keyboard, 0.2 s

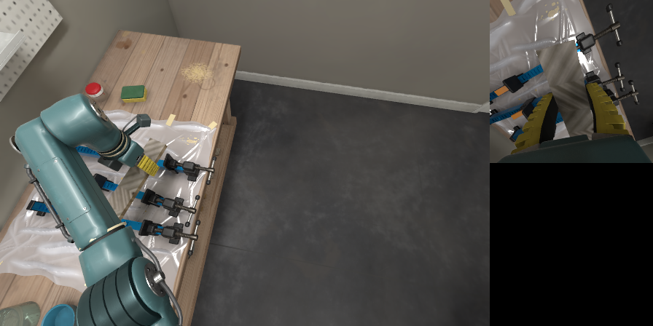R -283 532 197, 0 100 0, 92 0 -39, 50. Base. Camera 732, 0 93 36, 100 0 0

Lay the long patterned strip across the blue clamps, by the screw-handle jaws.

> a34 f21 s9 q4 x9
